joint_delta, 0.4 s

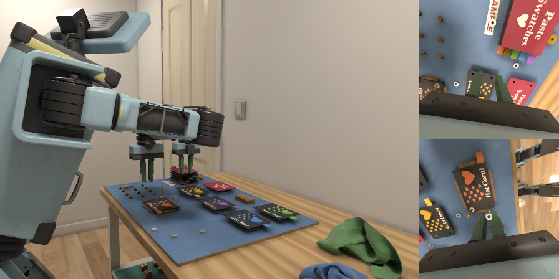R joints 104 7 -90 113 80 -94 16, 331 41 102, 0 -1 -100, -100 1 0, 13. L joints 108 30 -91 90 84 -86 -30, 536 141 89, -1 1 -100, 100 0 -1, 28. Torso joints 427. Base. Camera -22 -947 358, 52 85 -11, 85 -53 1

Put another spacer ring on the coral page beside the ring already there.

R494484496484492505499487 L499500501487498502488500
